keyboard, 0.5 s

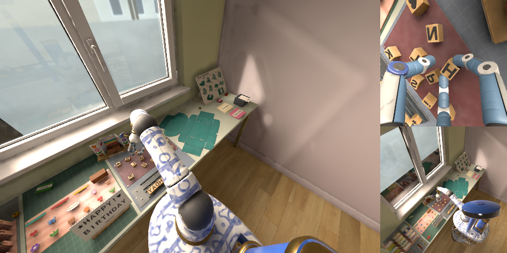R -372 729 503, -19 90 -40, 39 44 81, 34, tips 0 -24 147, 22 13 147, -22 13 147. Base. Head -46 44. Camera 1537, 0 69 72, 100 0 0

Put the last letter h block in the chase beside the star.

> d44 r18 s25 e4 x4 index -1 0 -1 middle 1 -1 -1
